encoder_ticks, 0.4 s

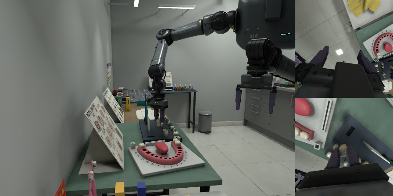R joints 7 84 -55 99 -44 -12 -75, 251 -526 128, -1 0 -100, -14 -99 0, 28. L joints 23 -10 -37 91 15 -115 24, 462 -33 299, 0 0 -100, 0 -100 0, 94. Torso joints 679. Base. Camera 1256 -13 467, -85 -50 -18, -51 86 -1
2124,3000,1427,3170,1552,1907,1193,28,2306,1937,1623,3080,2217,737,2327,94,679,0,0,2048

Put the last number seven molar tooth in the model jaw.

2171,2953,1470,3135,1462,1895,1380,1,2306,1937,1624,3080,2217,737,2326,94,679,0,0,2048
